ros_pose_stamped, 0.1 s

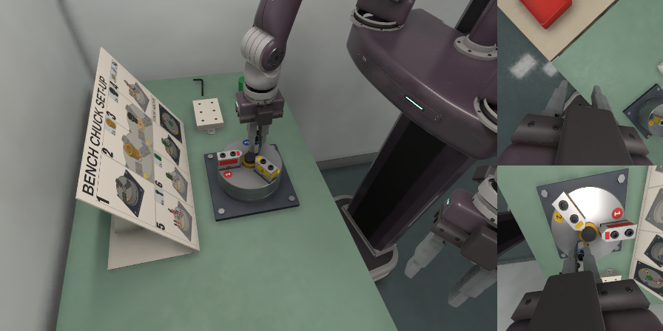R 415 -74 129, -1 0 -100, 99 -12 -1, 16. L 337 348 229, 31 17 -94, 49 -87 1, 48. Base. Camera 633 372 624, -26 -58 -77, -93 37 4
right_pose: {position: {x: 0.4153, y: -0.0739, z: 0.1286}, orientation: {x: -0.749, y: -0.663, z: 0.002, w: 0.002}}
right_gripper: {position: 0.0158}
left_pose: {position: {x: 0.3366, y: 0.3479, z: 0.2295}, orientation: {x: -0.952, y: -0.251, z: -0.171, w: 0.042}}
left_gripper: {position: 0.0479}
base: {forward: 0.0000, left: 0.0000, turn_left: 0.000}

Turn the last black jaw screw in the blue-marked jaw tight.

right_pose: {position: {x: 0.4112, y: -0.0744, z: 0.1288}, orientation: {x: -0.581, y: -0.814, z: -0.002, w: 0.004}}
left_pose: {position: {x: 0.3368, y: 0.3478, z: 0.2295}, orientation: {x: -0.952, y: -0.251, z: -0.172, w: 0.043}}
base: {forward: 0.0000, left: 0.0001, turn_left: 0.000}
